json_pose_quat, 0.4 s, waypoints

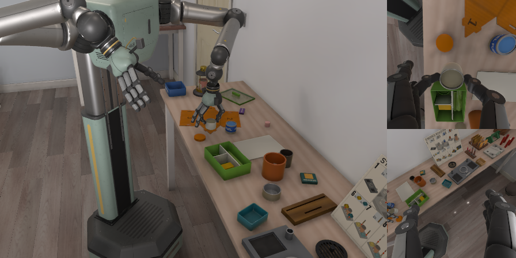R 462 -377 494, 65 20 -73, 24 -97 -5, 126, tips 0 -75 145, 23 74 147, 0 74 147, -23 74 147. L 396 153 128, -1 -2 -100, 65 76 -3, 44, tips 0 33 145, 23 -80 145, 0 -29 146, -23 -77 145. Base. Camera 1017 -1110 903, -42 75 -51, 87 50 1
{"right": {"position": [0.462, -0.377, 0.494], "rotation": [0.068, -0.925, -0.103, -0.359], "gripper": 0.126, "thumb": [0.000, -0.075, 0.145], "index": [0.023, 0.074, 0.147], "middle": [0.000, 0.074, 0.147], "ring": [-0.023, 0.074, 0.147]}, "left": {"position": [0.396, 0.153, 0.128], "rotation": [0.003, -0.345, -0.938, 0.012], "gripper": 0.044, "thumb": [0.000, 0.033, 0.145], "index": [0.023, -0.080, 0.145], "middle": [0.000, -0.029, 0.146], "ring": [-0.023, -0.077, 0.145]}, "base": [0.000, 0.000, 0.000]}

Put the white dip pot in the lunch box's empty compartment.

{"right": {"position": [0.462, -0.377, 0.495], "rotation": [0.067, -0.925, -0.104, -0.360]}, "left": {"position": [0.454, 0.081, 0.129], "rotation": [0.007, -0.544, -0.839, 0.010], "gripper": 0.029, "thumb": [0.000, 0.026, 0.144], "middle": [0.000, -0.020, 0.144]}}
